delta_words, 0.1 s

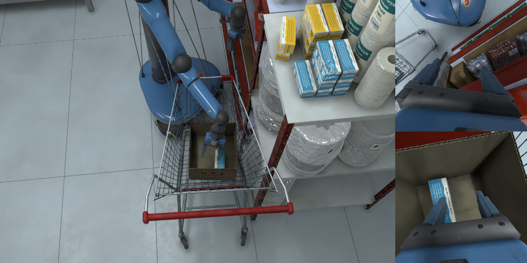R 24 1807 807, -23 85 -48, -97 -19 13, 70. L 171 1695 1436, 0 100 0, 64 0 77, 94. Camera 2484, -2 89 46, 100 2 0

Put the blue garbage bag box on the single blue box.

R right 29 down 11 near 4 tipnear 6 ccw 3 tipright 6 L right 0
